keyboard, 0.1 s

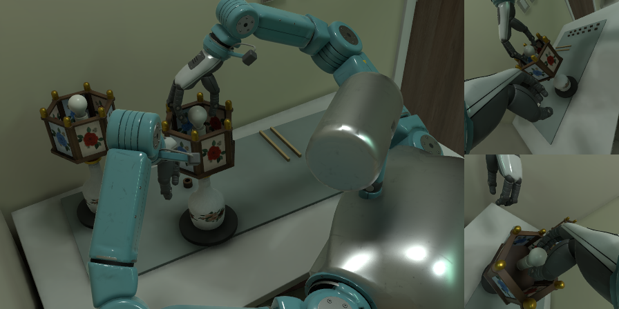R -101 581 918, 3 100 0, -97 2 -23, 47, tips 15 16 124, 24 78 126, 6 77 125. L -146 614 720, 0 100 0, -2 0 -100, 24, tips 15 -27 124, 24 -66 125, 6 -66 125. Base. Camera 927, -3 60 80, 100 5 0

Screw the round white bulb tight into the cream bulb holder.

R> w1 q11
